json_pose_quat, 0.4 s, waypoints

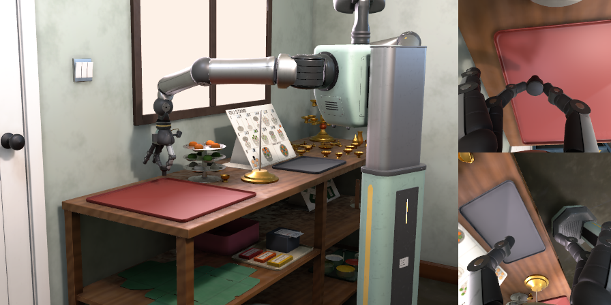R 489 -384 201, -1 0 -100, -100 0 1, 69, tips 0 -44 145, 23 102 129, 0 43 146, -23 100 131. L 629 461 87, 1 -1 -100, -98 -17 -1, 24, tips 0 22 145, 23 -91 139, 0 -19 146, -23 -94 137. Base. Camera -1326 1564 532, 80 -58 -17, -59 -81 0
{"right": {"position": [0.489, -0.384, 0.201], "rotation": [0.005, 0.706, -0.708, -0.001], "gripper": 0.069, "thumb": [0.000, -0.044, 0.145], "index": [0.023, 0.102, 0.129], "middle": [0.000, 0.043, 0.146], "ring": [-0.023, 0.100, 0.131]}, "left": {"position": [0.629, 0.461, 0.087], "rotation": [0.000, -0.766, 0.643, -0.005], "gripper": 0.024, "thumb": [0.000, 0.022, 0.145], "index": [0.023, -0.091, 0.139], "middle": [0.000, -0.019, 0.146], "ring": [-0.023, -0.094, 0.137]}, "base": [0.000, 0.000, 0.000]}

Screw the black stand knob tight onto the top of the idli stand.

{"right": {"position": [0.489, -0.385, 0.201], "rotation": [0.004, 0.706, -0.708, -0.002], "index": [0.023, 0.102, 0.130], "middle": [0.000, 0.043, 0.147], "ring": [-0.023, 0.103, 0.128]}, "left": {"position": [0.636, 0.391, 0.173], "rotation": [-0.002, -0.766, 0.643, -0.005], "gripper": 0.009, "thumb": [0.000, 0.006, 0.139], "index": [0.023, -0.080, 0.144], "middle": [0.000, 0.005, 0.136], "ring": [-0.023, -0.089, 0.140]}}
